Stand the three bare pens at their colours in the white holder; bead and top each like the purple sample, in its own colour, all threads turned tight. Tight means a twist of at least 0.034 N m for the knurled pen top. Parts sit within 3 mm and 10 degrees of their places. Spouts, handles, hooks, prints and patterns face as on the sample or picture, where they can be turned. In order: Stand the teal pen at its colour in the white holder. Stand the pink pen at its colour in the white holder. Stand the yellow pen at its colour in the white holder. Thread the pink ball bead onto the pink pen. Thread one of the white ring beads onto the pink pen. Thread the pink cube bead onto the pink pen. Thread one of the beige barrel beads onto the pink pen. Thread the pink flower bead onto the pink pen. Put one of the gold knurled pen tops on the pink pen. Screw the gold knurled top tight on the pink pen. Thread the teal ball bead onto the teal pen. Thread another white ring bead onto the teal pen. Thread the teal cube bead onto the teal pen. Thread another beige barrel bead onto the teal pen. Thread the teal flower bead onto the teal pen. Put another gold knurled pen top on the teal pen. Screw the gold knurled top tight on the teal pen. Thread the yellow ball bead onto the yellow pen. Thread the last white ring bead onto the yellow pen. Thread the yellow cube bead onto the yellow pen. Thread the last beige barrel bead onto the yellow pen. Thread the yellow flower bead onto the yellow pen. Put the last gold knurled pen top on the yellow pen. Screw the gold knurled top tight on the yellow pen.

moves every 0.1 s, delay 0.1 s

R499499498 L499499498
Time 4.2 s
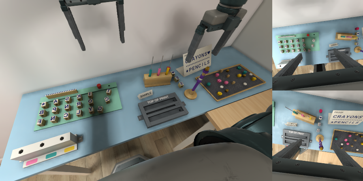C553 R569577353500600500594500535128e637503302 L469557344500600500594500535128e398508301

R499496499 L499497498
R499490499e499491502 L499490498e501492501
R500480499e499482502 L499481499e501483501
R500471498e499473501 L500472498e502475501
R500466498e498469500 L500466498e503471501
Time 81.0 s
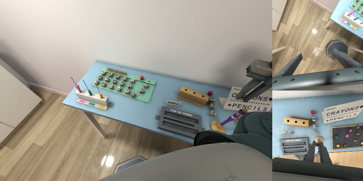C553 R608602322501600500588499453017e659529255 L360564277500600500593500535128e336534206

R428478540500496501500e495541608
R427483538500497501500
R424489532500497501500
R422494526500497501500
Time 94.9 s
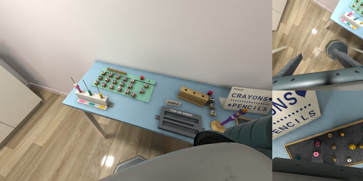C553 R677655304500600500575500433028e656563225 L360564277500600500593500535128e336534206

R500503499
hold
hold
hold
R500499499500500500484
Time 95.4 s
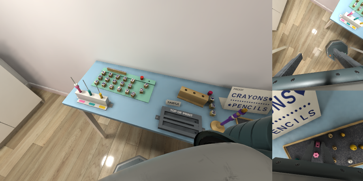C553 R677656304500600500575500433028e656564225 L360564277500600500593500535128e336534206

hold
hold
R500499499500500500494
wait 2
R500489500
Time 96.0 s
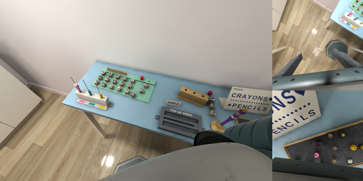C553 R677656304500600500575500433016e656564225 L360564277500600500593500535128e336534206

R498477500
R490461503e500484494
R479449506e500482494
R463442512500499500500e501481498
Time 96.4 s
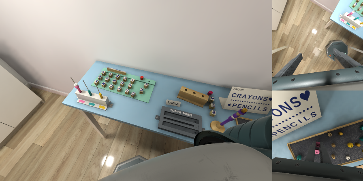C553 R674646305500600500574500433016e656560224 L360564277500600500593500535128e336534206

R449441517500498500500e503480505
R439443521500496500500e505483512 Le500499499
R434445522500496501500e506485520
R433445523500495501500e507488526 Le500498499
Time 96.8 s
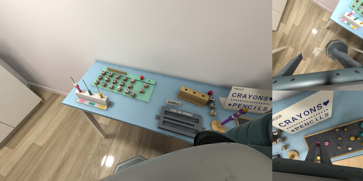C553 R656627311501600501577500436016e657554226 L360563277500600500593500535128e336534206

R433447523499495501500e509489533 Le500499499
R432448522499495501500e510491542
R430450523500495501500e510492550
R427454523500495501500e508492558 Le500499498
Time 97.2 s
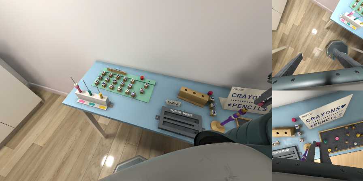C553 R634610319501600500580500440016e660551238 L360564277500600500593500535128e336534206

R424460524500495501500e506493568
R421467524500495501500e503495578
R419473524500495501500e497496588
R417480524500495501500e491498595
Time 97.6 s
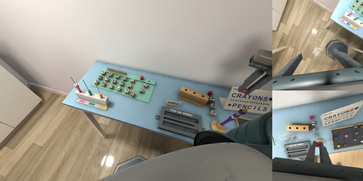C553 R609598327501600500583500444016e661548262 L360564277500600500593500535128e336534205

R415487522499495501500
R413492519499495501500
R412496515500495501500
R412498512500495501500
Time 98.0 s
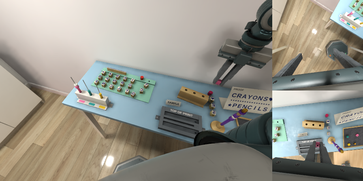C553 R581595333501600500586499449016e654548295 L360564277500600500593500535128e336534205

R411499510500495501500
R411499509500495501500e436498596
R411499509500495501500
R412499509500495501500
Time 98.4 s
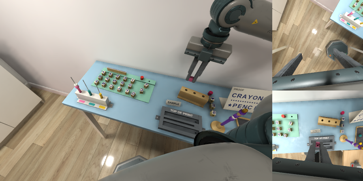C553 R552594337501600500589499454016e634547328 L360564277500600500593500535128e336534205

R412499509500495501500
R412500509501495501500e414496563
R412500510501495501500
R413499510501495501500
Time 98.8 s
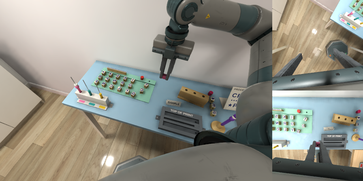C553 R523594340501600500591499459016e605546350 L360563277500600500593500535128e337534204

R413499510500495501500e412487535
R413499510500495501500e415484527
R413499510501496501500e415483520
R414500511501496501500
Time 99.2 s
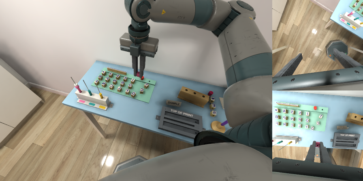C553 R495595343501600499593498464016e576541360 L360564277500600500594500535128e337534204

R414499511501495501500
R414499512501495502500
R414499512501495502500
R414500511501495502500
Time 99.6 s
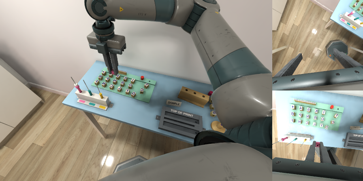C553 R466594347501600499595499469016e548540362 L360564277500600500593500535128e337534204

R414500511501495501500
R414500511501495501500
R415499512501495501500
R421500509501495501500
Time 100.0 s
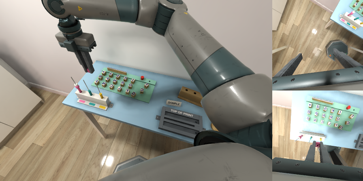C553 R440595349501600499596498474016e527540359 L360564277500600500593500535128e337534204

R431502507
R448506504502497502500
R466509503
R483507503
